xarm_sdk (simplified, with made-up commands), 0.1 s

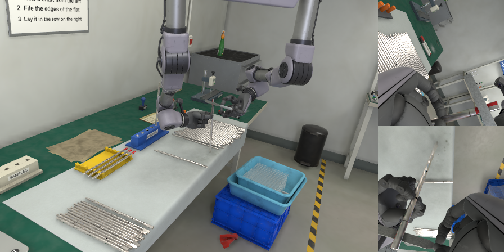R 216 -60 246, -25 96 14, -34 4 -94, 0, tips 15 35 109, 21 53 110, 5 45 62, -12 43 56, -28 40 51. L 269 -56 184, -26 -96 12, -91 28 31, 0, tips 15 -37 108, 21 -53 109, 5 -45 63, -12 -43 56, -28 -40 51. Base. Camera -940 415 646, 89 -27 -38, -24 -96 11
right.set_servo_cartesian([215.9, -59.9, 246.3, -81.8, 18.4, 17.3])
right.set_gripper_position(0)
right.move_thumb(15.1, 35.4, 109.2)
right.move_index(21.4, 53.5, 109.5)
right.move_middle(5.0, 45.5, 62.4)
right.move_ring(-11.8, 42.7, 55.9)
right.move_little(-27.7, 40.1, 51.1)
left.set_servo_cartesian([269.1, -56.2, 183.6, 69.6, -70.5, 4.1])
left.set_gripper_position(0)
left.move_thumb(15.2, -37.3, 107.7)
left.move_index(21.4, -53.2, 109.3)
left.move_middle(5.0, -44.8, 63.0)
left.move_ring(-11.8, -42.8, 56.1)
left.move_little(-27.7, -40.1, 51.1)
base.move(0.0, 0.0, 0.0)

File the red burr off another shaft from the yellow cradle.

right.set_servo_cartesian([210.1, -64.0, 246.7, -81.9, 18.4, 17.1])
right.set_gripper_position(2)
right.move_thumb(20.6, 53.6, 98.1)
right.move_index(20.4, 38.2, 98.6)
right.move_middle(5.0, 45.5, 62.3)
right.move_ring(-11.6, 42.8, 56.7)
right.move_little(-27.7, 40.1, 51.0)
left.set_servo_cartesian([266.0, -55.5, 180.6, 70.2, -70.2, 3.6])
left.move_thumb(16.6, -49.3, 102.7)
left.move_index(20.4, -37.3, 95.3)
left.move_ring(-11.7, -42.9, 56.1)
left.move_little(-27.5, -40.2, 51.1)
